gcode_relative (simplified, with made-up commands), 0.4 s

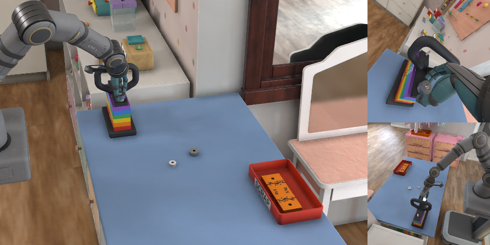R 475 208 146, -1 -1 -100, 44 90 -2, 41, tips 13 12 104, 20 66 105, 5 66 105. Base. Camera 209 -1489 1081, 23 82 -52, 96 -26 2

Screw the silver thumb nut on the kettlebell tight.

G91 G1 X0.1 Y-1.2 Z0.5 A0.1 B-0.2 C1.1 S35.1
M100 (thumb) -0.2 5.3 0.4
M100 (index) -0.1 -5.2 0.0
M100 (middle) -0.2 -5.6 0.2
